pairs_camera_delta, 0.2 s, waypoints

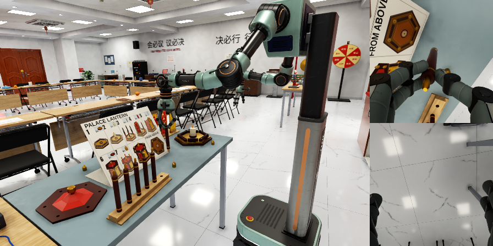R 448 -163 1687, 4 96 28, -64 23 -74, 126, tips 0 -75 146, 12 74 147, -12 74 147. L -95 16 1074, 0 95 30, 98 6 -18, 6, tips 0 11 144, 12 -12 145, -12 -11 145. Base. Camera 1249, -3 -96 -28

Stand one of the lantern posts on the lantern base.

R: rotation rx=+0.0 ry=+0.0 rz=+0.1 | L: position x=+8 y=-19 z=+55 rotation rx=+0.0 ry=+0.0 rz=+0.0 grip=-6 thumb thumb_x=+0 thumb_y=-22 thumb_z=-12 index index_x=+0 index_y=+18 index_z=-8 middle middle_x=+0 middle_y=+18 middle_z=-9 | base forward=+0 left=+0 turn_left=+0.0
